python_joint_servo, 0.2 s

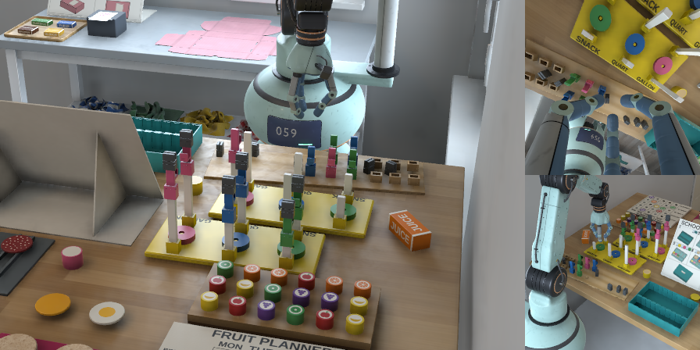R joints -12 11 109 -2 53 102, 419 88 194, 0 -1 -100, 3 -100 1, 28, tips 0 -22 146, 19 11 146, -19 11 147. Torso joints 291. Base. Camera 1990 338 862, -87 -19 -46, -22 98 1
arm.servo_j([-0.214, 0.189, 1.911, -0.043, 0.924, 1.783])
arm.gripper.move(0.028)
arm.move_thumb(0.000, -0.022, 0.146)
arm.move_index(0.019, 0.011, 0.146)
arm.move_middle(-0.019, 0.011, 0.147)
torso.move(0.291)
base.move(0.000, 0.000, 0.000)

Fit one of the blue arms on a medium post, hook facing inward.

arm.servo_j([-0.300, 0.149, 2.040, -0.054, 0.840, 1.853])
